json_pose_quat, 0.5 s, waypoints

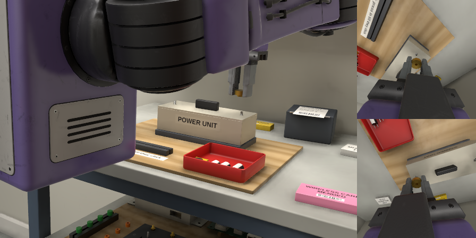R 574 -73 142, -1 0 -100, 1 100 0, 25. L 566 108 143, 0 0 -100, 82 57 0, 27. Base. Camera -258 -519 288, 78 58 -23, 61 -79 5
{"right": {"position": [0.574, -0.073, 0.142], "rotation": [0.003, -0.005, -1.000, -0.001], "gripper": 0.025}, "left": {"position": [0.566, 0.108, 0.143], "rotation": [0.002, 0.466, 0.885, 0.001], "gripper": 0.027}, "base": [0.000, 0.000, 0.000]}

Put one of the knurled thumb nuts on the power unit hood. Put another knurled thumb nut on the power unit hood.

{"right": {"position": [0.586, -0.075, 0.143], "rotation": [0.002, 0.144, -0.990, -0.001], "gripper": 0.021}, "left": {"position": [0.565, 0.108, 0.143], "rotation": [0.001, 0.467, 0.884, 0.001], "gripper": 0.021}}
